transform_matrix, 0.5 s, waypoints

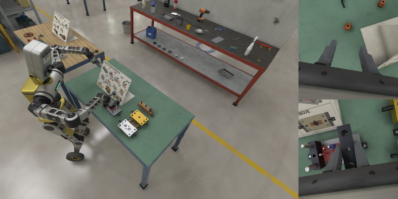R 533 -12 985, 36 35 -86, 70 -71 0, 26. L 320 521 1009, 48 12 -87, 25 -97 0, 50. Base. Camera 736 -887 2108, 8 63 -77, 100 -5 7
right matrix: 0.617 0.700 0.359 0.533 0.606 -0.714 0.351 -0.012 0.502 0.001 -0.865 0.985; gripper: 0.026
left matrix: 0.840 0.246 0.483 0.320 0.215 -0.969 0.121 0.521 0.498 0.002 -0.867 1.009; gripper: 0.050
base: 0.000 0.000 0.000

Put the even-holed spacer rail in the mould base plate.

right matrix: 0.616 0.700 0.360 0.533 0.605 -0.714 0.353 -0.012 0.505 0.000 -0.863 0.941; gripper: 0.014
left matrix: 0.840 0.246 0.484 0.319 0.215 -0.969 0.121 0.521 0.498 0.002 -0.867 1.009
